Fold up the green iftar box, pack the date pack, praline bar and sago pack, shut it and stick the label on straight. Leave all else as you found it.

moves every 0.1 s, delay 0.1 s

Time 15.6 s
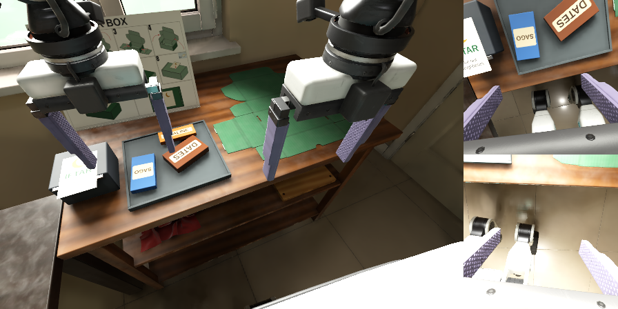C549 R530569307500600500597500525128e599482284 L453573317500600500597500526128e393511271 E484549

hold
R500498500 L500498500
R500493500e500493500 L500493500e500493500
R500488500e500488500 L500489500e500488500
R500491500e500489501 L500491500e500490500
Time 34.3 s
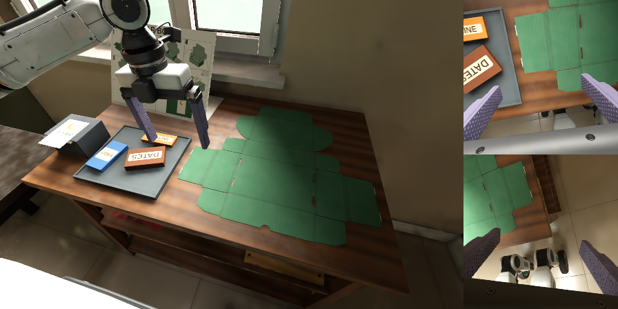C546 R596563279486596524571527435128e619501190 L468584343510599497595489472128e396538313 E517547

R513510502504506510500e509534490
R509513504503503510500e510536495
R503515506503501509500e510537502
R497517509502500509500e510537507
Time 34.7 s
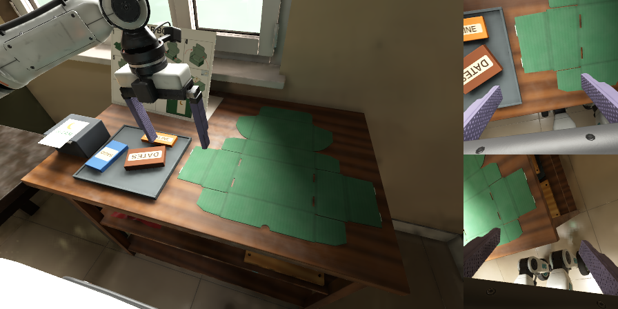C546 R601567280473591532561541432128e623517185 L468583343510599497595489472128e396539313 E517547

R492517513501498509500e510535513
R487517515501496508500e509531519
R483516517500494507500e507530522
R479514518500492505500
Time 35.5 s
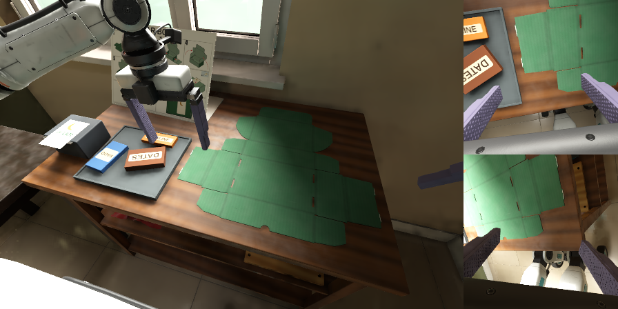C546 R587580294453585525564552444128e630542204 L468584343510599497595490472128e396538313 E517547

R478507515499489496500e499497535
R481506514499489494500e498493534
R484506513498490492500e497487533
R487504512498491491500e496486530
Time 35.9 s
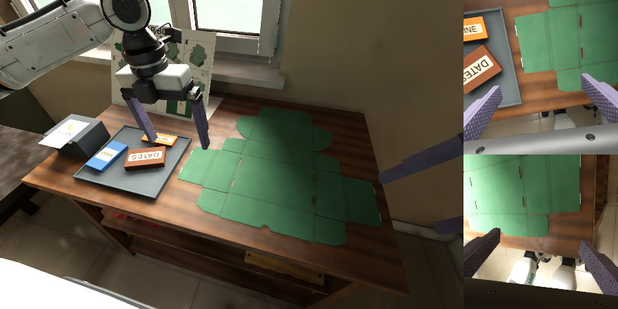C546 R578583301456588515576546454128e630540219 L468584343510599497595490472128e396538313 E517547

R491503510499492491500e494484527 Le500500500
R495503509499493490500e493482524
R498502508499493490500e493481521
R500500508499494490500e492481520
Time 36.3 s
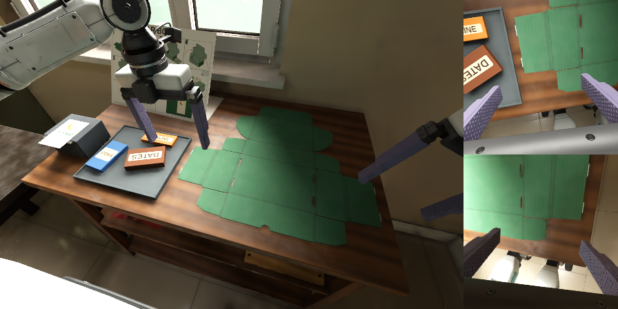C546 R574585305468594507587533463128e628533232 L468584343510599497595490472128e396539313 E517547

R502499507499495490500e492480517
R504499506500496491500e493482512
R505498505500497492500e494485509
R505498504500498493500e494488509
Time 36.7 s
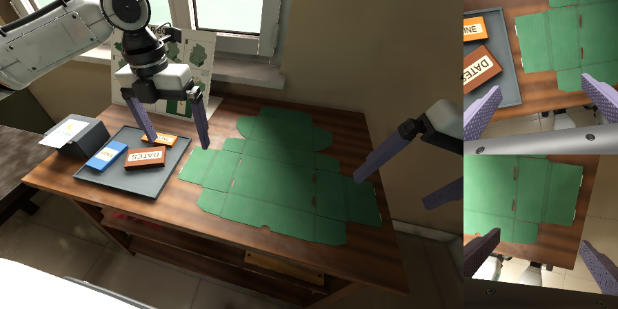C546 R576584308481598504593520469128e625525239 L468584343510599497595490472128e397539313 E517547

R505498503500498494500e494489508
R504499502500499495500e496490504
R503499501500499497500
R501499501
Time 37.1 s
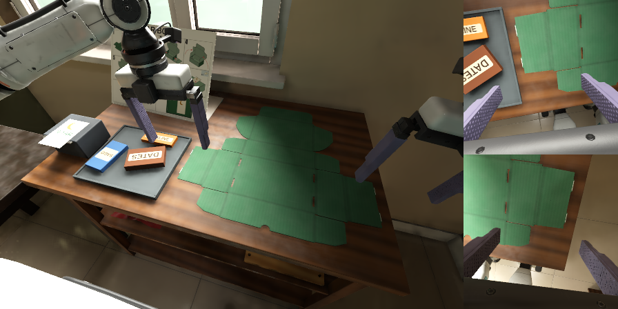C546 R578584309489599503595511471128e622520242 L468584343510599497595490472128e396539313 E517547

R500500501500500499500
hold
hold
hold
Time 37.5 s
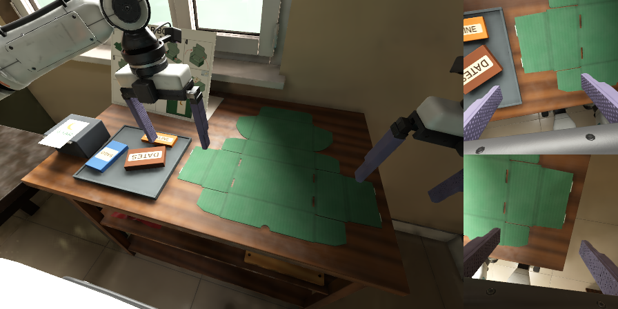C546 R578584310490599503595510472128e622519243 L468584343510599497595490472128e396539313 E517547

R509517512500500501460 L499517515500500500460
R518534524500500501460 L497534530500500500460
R522542530499500500460 L497542535499500500460
R520537527 L497538533
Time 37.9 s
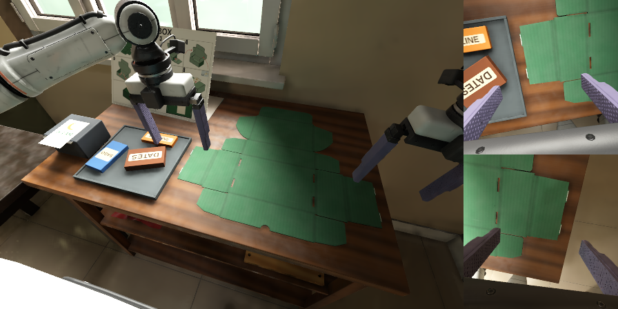C546 R583593316489599502595511472128e621523245 L467593351510599496595489472124e398542314 E517547

R513523517501500500460 L498524520501500500460
R505508506501500500460 L499508507501500500460
R501500501501500499460 L500500501501500500463
R499499500501500499472
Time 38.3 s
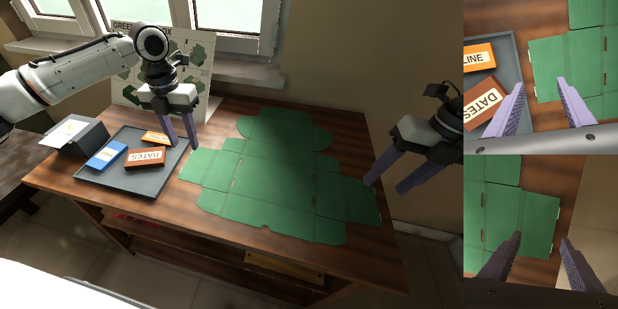C546 R588601322489599502595511472053e620528250 L467601358510599496595489472042e401546315 E517547

hold
hold
R503516499 L501515500
R505532498500501500500 L503532500
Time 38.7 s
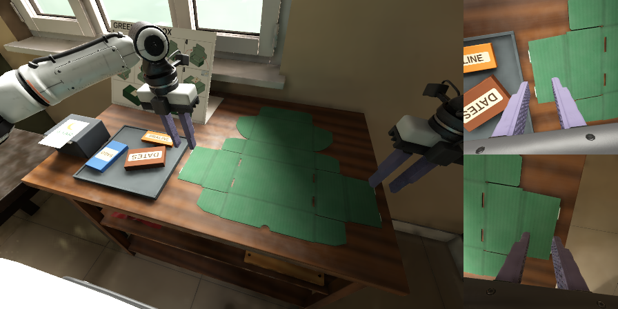C546 R587602322490599503595511472036e620527250 L467602358510599497595489472036e401546315 E517547

R505540498e501513500 L504540500
R505536498 L503536500
R503525499 L501525500501501500500
R501513500 L500513500
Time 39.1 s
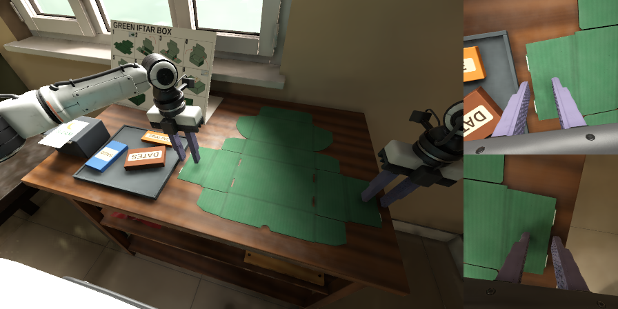C546 R590617321490599503595511471036e620533250 L468618358510599496595489471036e402551315 E517547

R499505500 L500505500500500500500e499497500
Le501499501
hold
hold
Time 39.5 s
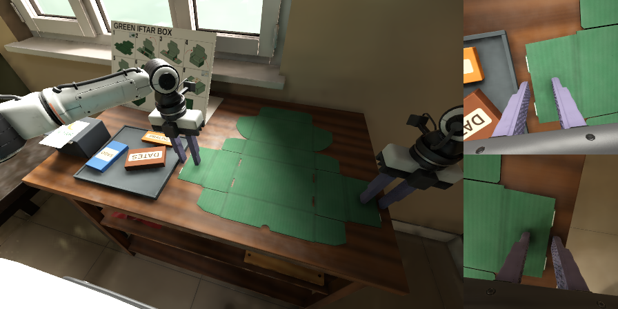C546 R590618322490599503595510471036e620534251 L468618359509599497595490471036e402551315 E517547

R495503501 L505503499
R491501501 L508501497
R490496502 L509496497
R493489501 L506490498
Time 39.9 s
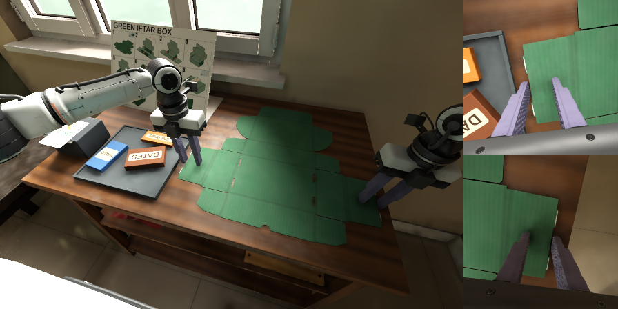C546 R588618321491600503595509471036e620534251 L469618358509600497595491471037e403552315 E517547

R492481502 L507481498
R489477503 L511477496
R484476505 L516477495
R483479505 L517480495
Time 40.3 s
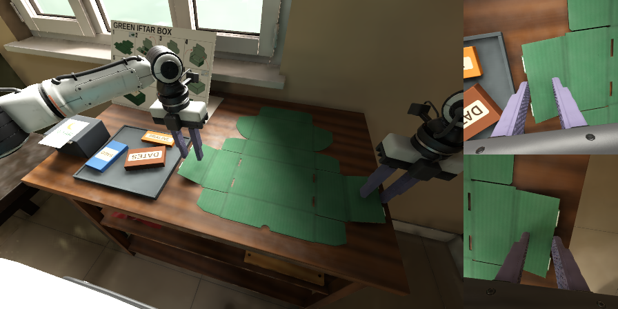C546 R587611322491600502595509471037e619531251 L471611357508600497595491472037e404550316 E517547

R495492501 L505492499
R511507497 L490507503
R520521495 L480521506
R517527495 L483527505e488505492
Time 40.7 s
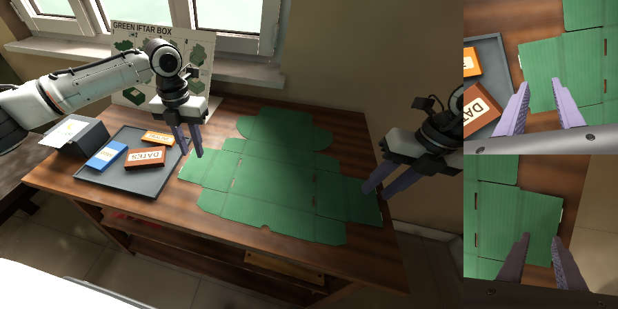C546 R588609322490599503595510471036e619530251 L470610357509599496595490471036e404549316 E517547

R508523497 L491523502
R500514500 L501513500
R492506503 L508506498
R488500504 L512500497
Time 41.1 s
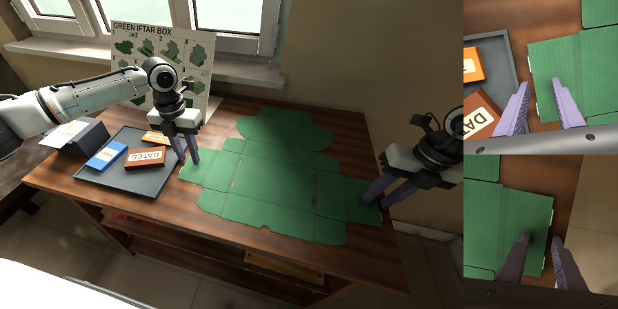C546 R590618321490599503595511471036e621534249 L468618358510599496595489471036e401551315 E517547

R488491503e496493506 L511491496
R489483502 L510483496
R485478504 L515479496
R481479505 L519479495
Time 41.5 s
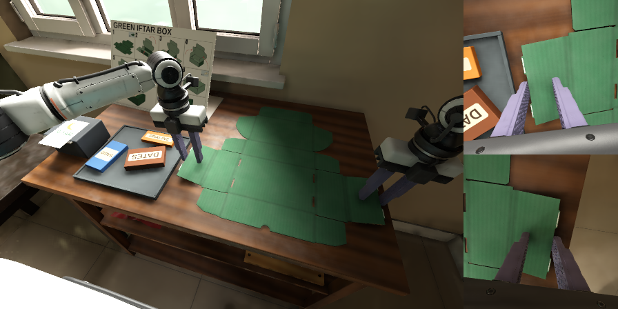C546 R587613322492600502595509471037e619532252 L470613357508600497596492472038e403550316 E517547

R476480507501499505500 L524479493499501495500
R473481508502499509500 L528481492498501491500
R472487508503500512500 L528487492497501488500
R477490506504500512500 L523491494497500488500
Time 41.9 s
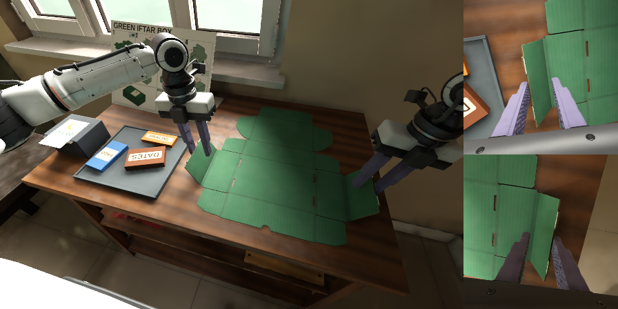C546 R579604324485599504595515471036e618529253 L479604355514599495595485471036e406548318 E517547

R479494505503500509500 L521494494497500491500
R482499505501500505500 L518499494498500495500
R489508503499500496500 L511508497501500504500
R498516501497500488480 L501516500504500513480
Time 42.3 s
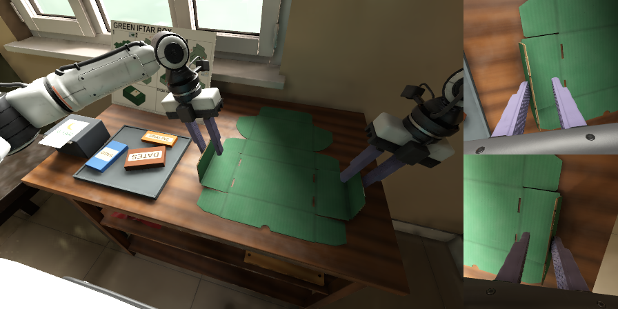C546 R571603327476597507593525471036e618530253 L487603352524597492593475472036e407549318 E517547

R507518498495500484500e483491521 L493518503505500517500
R513517496495500483464e485492517 L487517504505500516464
R512510497497500489500 L488510503503500510500
R507504498 L493504502501500504500
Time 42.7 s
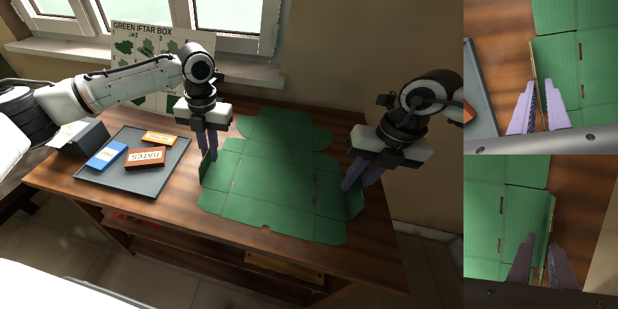C546 R574610326498600500596502471010e612528261 L483610353501600499596499471005e415549321 E517547

hold
R500501501
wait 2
R500494500 L501494500
R499486500 L502486500e501490502
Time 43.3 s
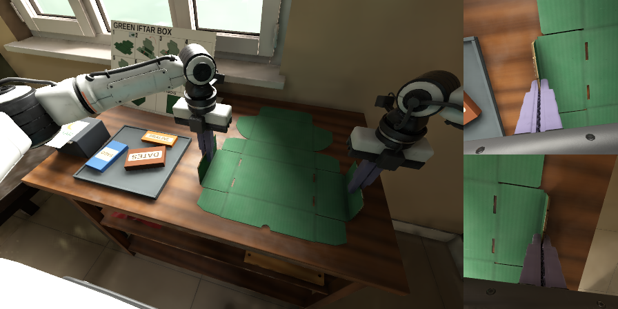C546 R576610325500600500596500471002e612528262 L482610354500600500596500471002e415549321 E517547

R498479500 L505479499
R497477500 L509477497
R493477500500501500500 L513477496500501500500
R489477501 L517477496
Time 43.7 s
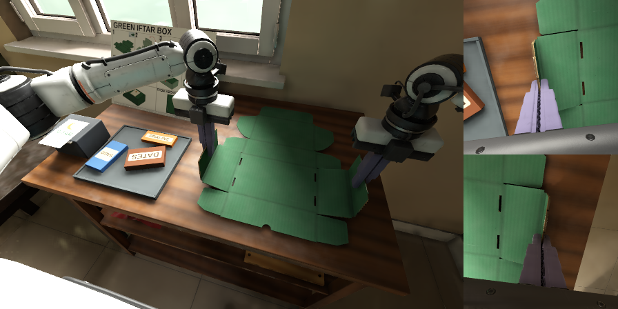C546 R575603325500600499596500471002e612524261 L484603353499600500596501471002e417545322 E517547

R484478503 L522479494
R479481505 L526480493500501499500
R474485506 L530485491
R475490507501501501514 L528490491500501499514
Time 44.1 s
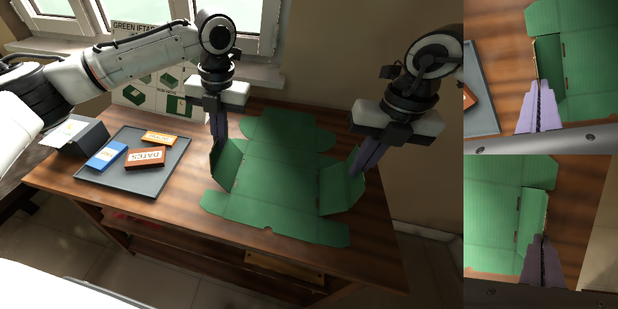C546 R569594326500600499595499470002e608520263 L493594351499600500595501470002e424541324 E517547

R494499502 L508500497
R517507495500500501540e512500488 L484508505499500498540
R530510491500500501540 L471511509499500499540
R532508494501500501521 L470509513500500499538
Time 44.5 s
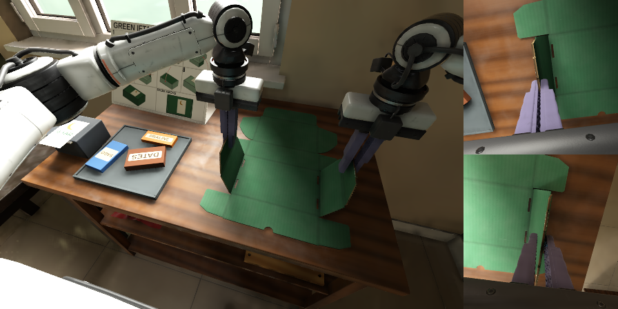C546 R566592326500600499595500469023e607519264 L496592349499600500595501469006e427541325 E517547

R525506511501500502500 L486505523500500498500
R517504531501500502500 L503503535499500497500
R512503541501500503500 L511503541499500497500e524495505
R511504541501500503500 L513504540500500497500e528494505
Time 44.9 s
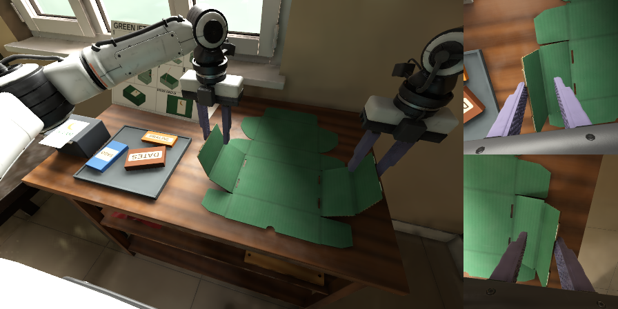C546 R577595331497600501595503469044e610522263 L490595359502600498595497469044e424542324 E517547

R509507538501500503500 L514507537500500497500e532496504
R506514534502500503492 L514514532500500497492
R499526523502500503500 L513526519500500497500
R493534511502500502500 L512534505500500497500
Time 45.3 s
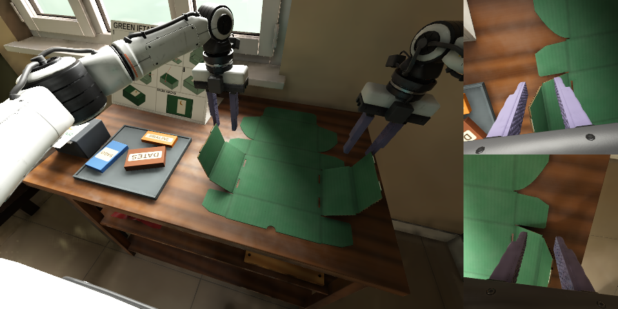C546 R581598347492600501595508469044e600527272 L496598375507600496595492469044e438540325 E517547

R493524504 L508524500
hold
hold
hold
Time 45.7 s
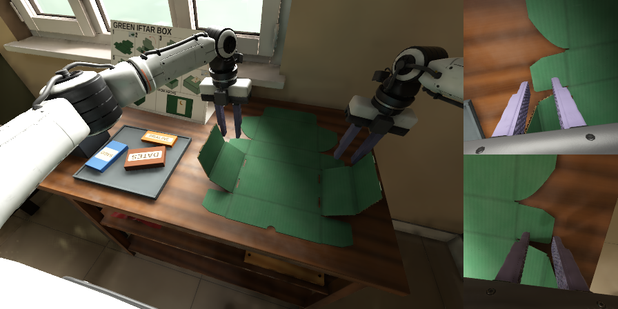C546 R579608350490599503595511470036e598533275 L499608376510599496595490469036e441545325 E517547

hold
hold
R502518504 L501518501500499500500
R503534507500499500500 L502534501500498500500
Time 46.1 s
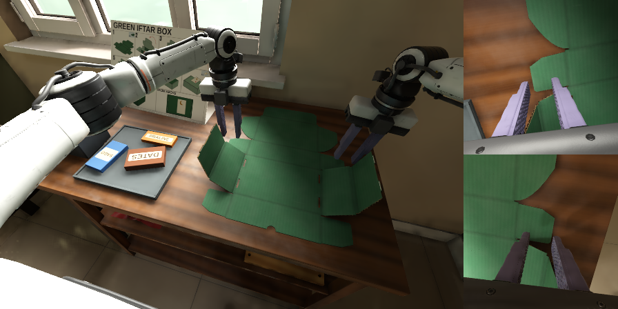C546 R579608351490599503595511470036e598533275 L499608377510599497595490470036e441545325 E517547

R502530505 L502530501
R500514502500499500500 L501513501
R497503501 L504503499
R493501502 L507501498
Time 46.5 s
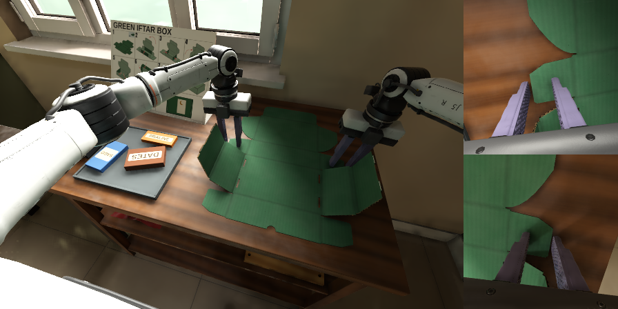C546 R580618352490599503595510471036e594539277 L500618377510599497595490471036e442550324 E517547

R493497502 L507496498
R494490501 L506490498
R491483502 L508483497
R488478503 L511478496
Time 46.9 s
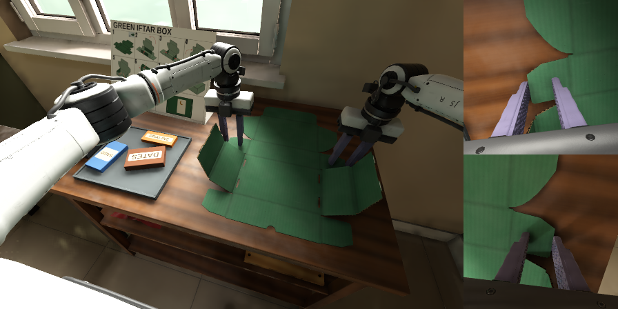C546 R579616352491600502595509471037e594538277 L501616376508600497595491471037e443549324 E517547

R483477504 L516477495
R482480505 L518480495e507488500
R495492501 L506492498
R511507497 L489507503
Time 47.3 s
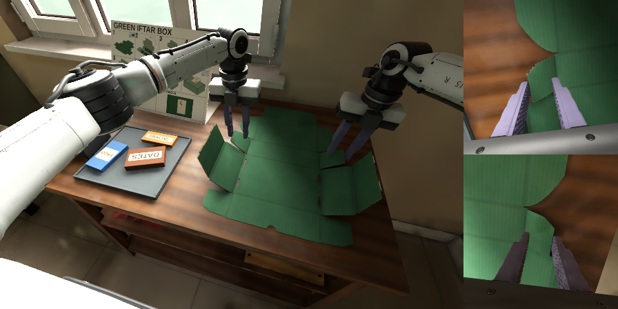C546 R575606354491600502595509471037e592533279 L505607375508600497595491471036e446544325 E517547

R519522495 L481521506
R517528495 L483526505
R508523497 L492523502
R500514500 L500514500
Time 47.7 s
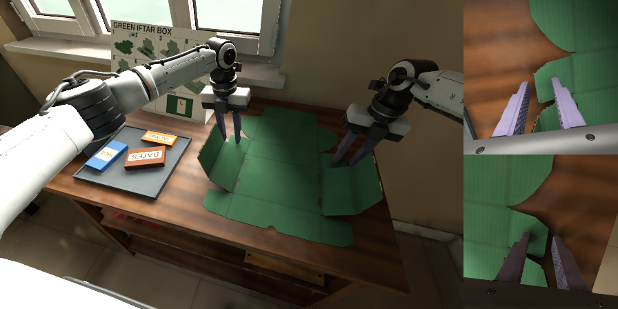C546 R581616352490599502595510471036e595537276 L499616377510599496595490471036e441548325 E517547

R492505502 L508506498
R488500503 L512501497
R488492504 L511492497
R489484504 L511484496
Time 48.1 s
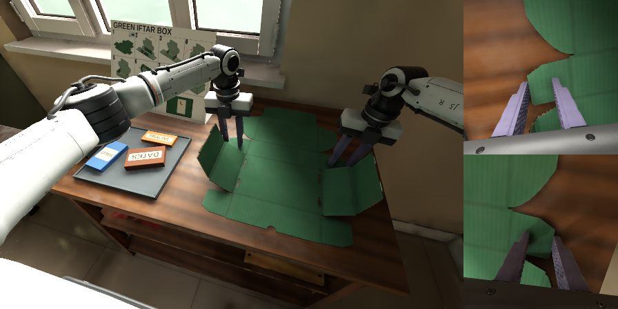C546 R579617352491600502595510471037e594539277 L501618376509600497595491471037e443550324 E517547

R485480504 L515479495
R481480505 L519480494
R476481506501499504500 L523481493499501496500
R473482507502499507500 L527482492498501493500
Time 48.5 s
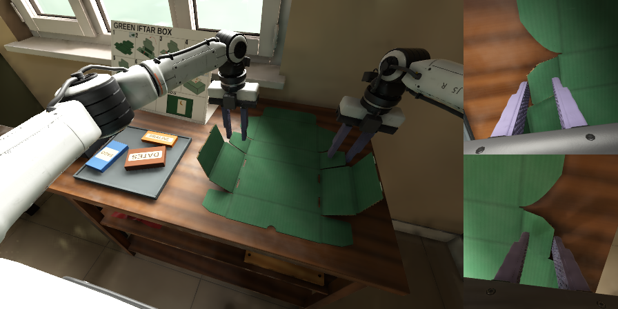C546 R576609354492600502595509470037e592535278 L505609376508600497595492471037e446546325 E517547

R474488507503500509500 L526488493497500491500
R477492507503501511500e502499499 L523492493497500489500e498499501
R478496507503500513500 L522496493497500487500
R478499507504500513500 L522499494496500486500
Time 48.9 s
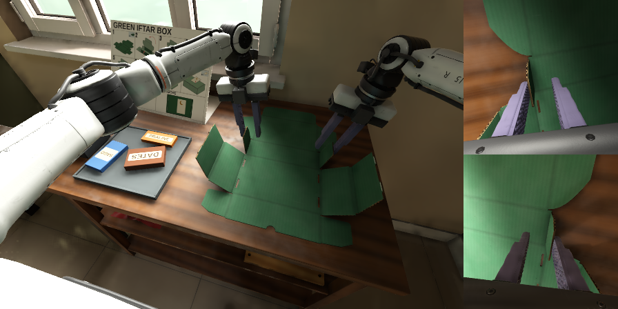C546 R565604357478597506593523471036e591533279 L515604372521597493593478471036e448545325 E517547

R479504506504500514500 L522504494496500486500
R480507506504500514500 L521508494496500487500
R481512505504500513500 L518512495496500487500
R483516505503500511500 L517516496497500489500
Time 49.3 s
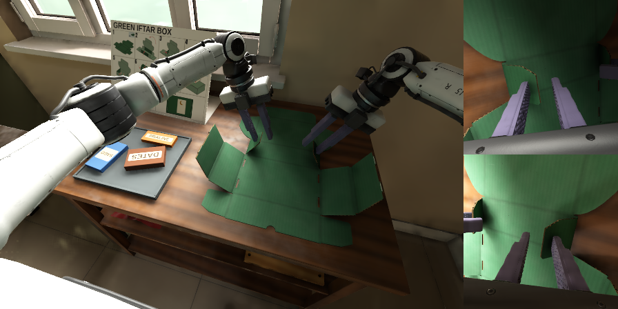C546 R556606360459590512586543473036e593538277 L525606369540591487587458473036e445550324 E517547

R487521504502500507500 L513521497498500493500
R490523503 L509523497
R495515501 L505515498
R498503500500500499500 L502503499501500501500
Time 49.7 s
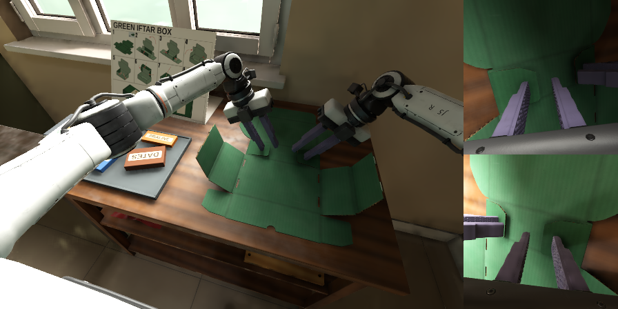C546 R551613361452586515582551475036e592546278 L529613368548586485583450475036e446556323 E517547

R500485500499500497500 L501486499500500503500
R501465498498500495500 L498465499501500505500
R503452493498500494500 L494452496502500506500
R504456485498500493500 L488456489502500507500e490475506
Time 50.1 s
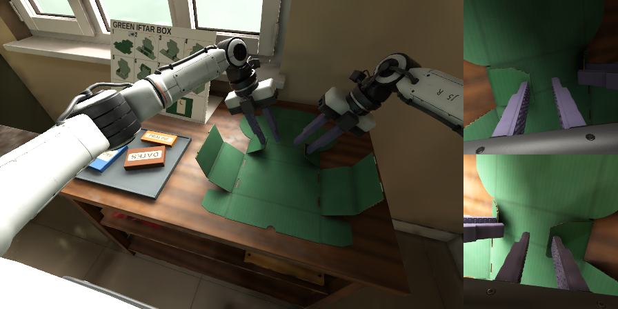C546 R551604360456589513585545474036e593541278 L529604367543589487585455474036e447552323 E517547

R504475471498500493500 L482475477502500507500e473487503
R502492457498500494500 L475492465502500507500
R501501450497500494500e532487473 L472502458501500507500
R502504449497500494500e526487476 L472505457500500507500
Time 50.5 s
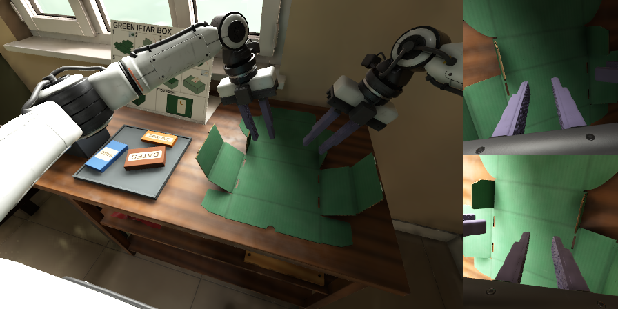C546 R552594346466593511589536473036e602531271 L520594356534594491589465473036e436547325 E517547

R502506449497499494500 L472507457500500506500
R502508449497499493500 L472508458501501507500
R501509450497500493500 L471509458501501507500
R502510451497500494500 L471510459501500507500
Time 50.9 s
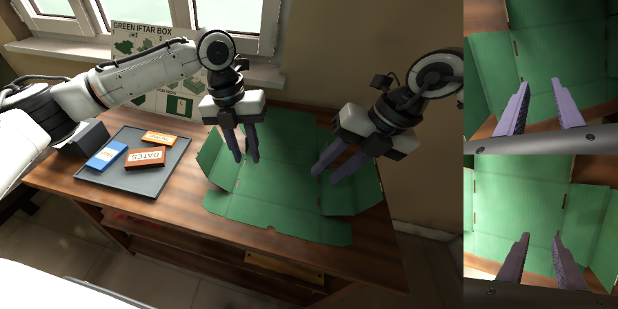C546 R552597324476597508592526472036e613527260 L508597338525597493592475472036e422549323 E517547

R508513453497500494500 L468513464500500507500
R516516458497500493500 L465517472500501507500
R527521470497499493500e513502480 L461522488501501507500
R534523483497499494500e512504481 L461524503501500507500
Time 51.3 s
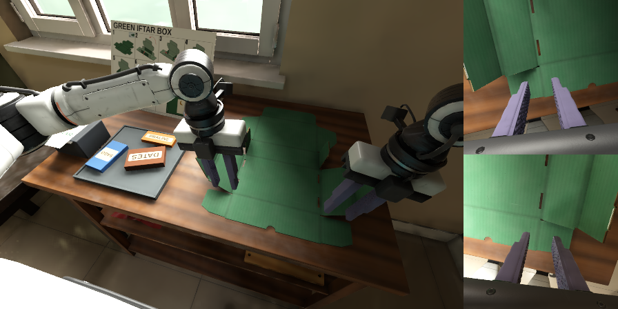C546 R557603305485599505594515471036e619527251 L493603325515599496594484471036e411551319 E517547

R524515492e506502489 L475516506
Re502502497
R501500500500500499500
L501500500500500501500
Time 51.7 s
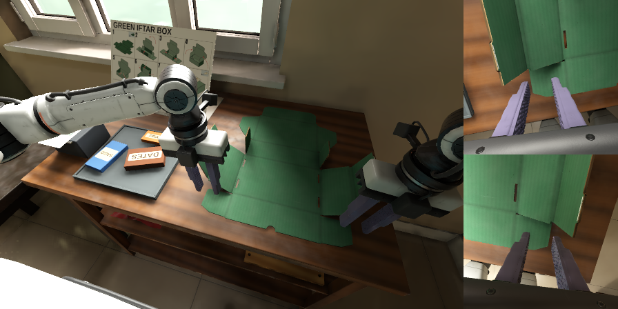C546 R565608302489599503595511471036e622528245 L484609327511599497595489471036e404552316 E517547

hold
hold
R499517500 L499516500
R498531500 L499531499
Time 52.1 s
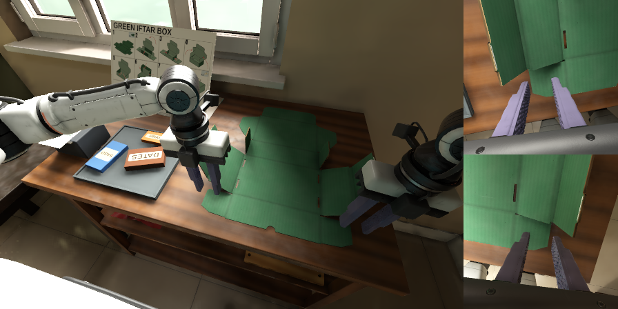C546 R565609302490599503595511471036e622528246 L485609327510599497595490471036e405552316 E517547

R498527500 L499527499
R499512501 L500513500
R496504501 L503504499
R493500501 L507501498
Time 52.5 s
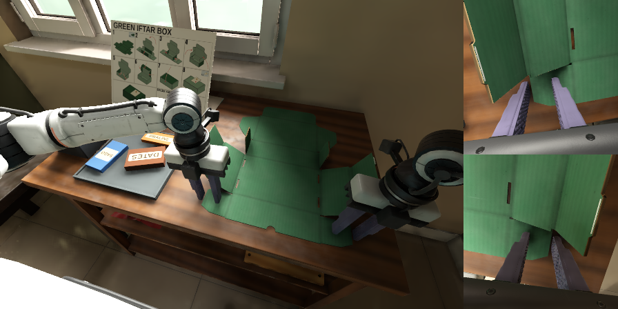C546 R564618302490599503595511471036e621532248 L484619326510599497595490471036e404556315 E517547

R493496501 L507496498e505496504
R495490502 L506490498
R492482502 L508483497
R489478503e497487503 L512478496
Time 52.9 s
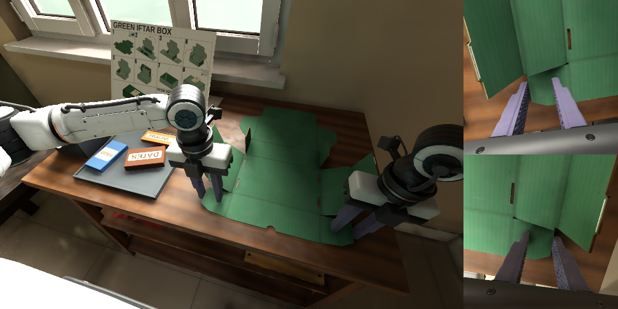C546 R563616302491600502595509471037e621531249 L485616326508600497595492471037e406554316 E517547

R484478504 L516477495
R483481505 L517480494
R495492501 L505492498
R511506497 L489507503
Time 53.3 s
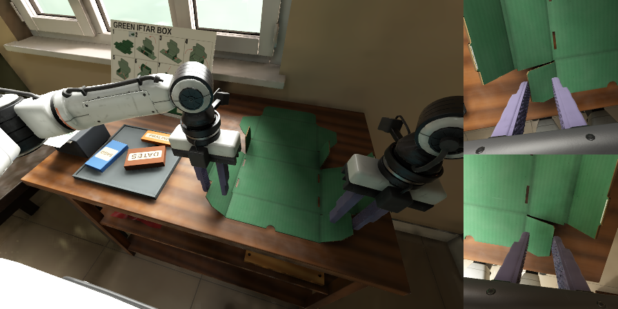C546 R559606304491600502595509471037e619526251 L490606325508600497595492471036e410551319 E517547

R519520495 L481521505
R517527495 L483527504
R509524497 L492523502
R500514500 L501514500
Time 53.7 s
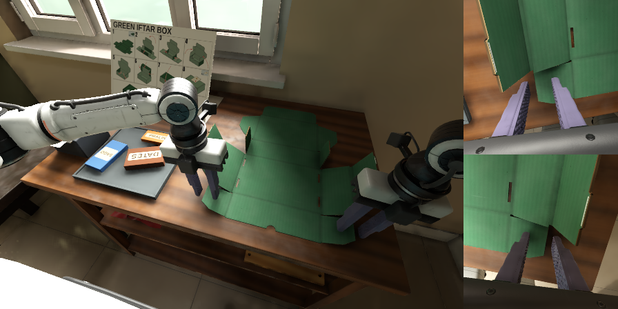C546 R566615301490599503595511471036e622530246 L483615326509599496595490471036e403554315 E517547

R492506502 L508506498
R487500504 L512501496
R488492504 L511492497e510495506
R489484503 L511483497
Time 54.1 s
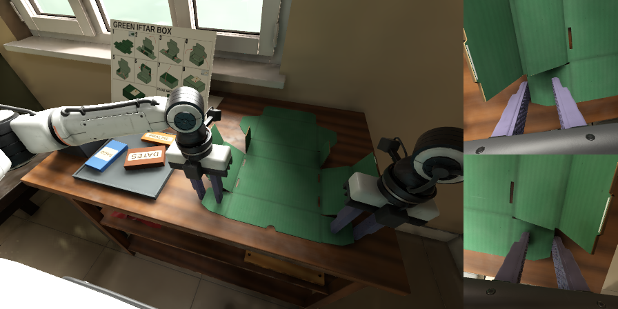C546 R563617302491600502595509471038e621532248 L485617326508600497595491471037e405556315 E517547

R485480504 L515480495
R482480505 L519480494
R477480506501499505500 L523481493499501495500
R474482507502499507500 L527482492498501492500
